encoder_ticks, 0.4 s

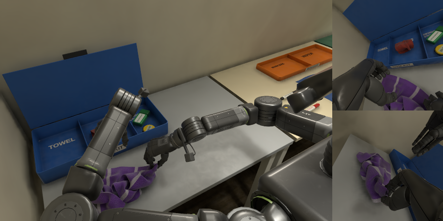R joints 84 0 -86 87 51 -47 31, 471 236 69, 10 21 -97, 43 87 23, 4, tips 15 32 125, 22 50 126, 4 53 127, -13 47 122, -28 49 109. L joints 108 61 -84 105 67 -92 70, 538 334 198, -8 -4 -100, -88 -47 9, 50, tips 15 -14 124, 21 -79 125, 4 -80 125, -12 -80 122, -28 -82 110. Torso joints 187. Base. Camera -30 429 777, 69 -35 -64, -47 -88 -3
3002,2052,1074,3037,2631,1511,2397,4,15,32,125,22,50,126,4,53,127,-13,47,122,-28,49,109,3278,2740,1091,3247,2815,1001,2846,50,15,-14,124,21,-79,125,4,-80,125,-12,-80,122,-28,-82,110,187,0,0,2048

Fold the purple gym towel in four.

3002,2052,1074,3038,2630,1510,2398,0,19,66,110,18,30,116,5,41,120,-12,47,122,-28,50,109,3279,2741,1091,3250,2816,1001,2847,51,15,-14,124,21,-79,125,4,-80,125,-12,-80,122,-28,-81,109,187,-1,0,2048
